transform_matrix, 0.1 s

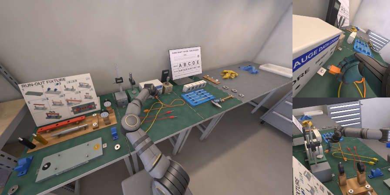R 602 -249 43, 35 -2 -94, -5 -100 1, 10, tips 13 31 104, 20 55 105, 5 52 104. Base. Camera 18 122 594, 71 -33 -63, -42 -91 0
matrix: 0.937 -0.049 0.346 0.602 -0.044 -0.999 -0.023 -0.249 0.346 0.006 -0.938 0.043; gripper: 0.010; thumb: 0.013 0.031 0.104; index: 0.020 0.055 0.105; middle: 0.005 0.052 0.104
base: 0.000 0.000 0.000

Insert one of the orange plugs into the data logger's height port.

matrix: 0.924 -0.150 0.352 0.618 -0.129 -0.988 -0.083 -0.245 0.360 0.031 -0.932 0.042; gripper: 0.000; thumb: 0.015 0.047 0.097; index: 0.019 0.045 0.102; middle: 0.005 0.046 0.101
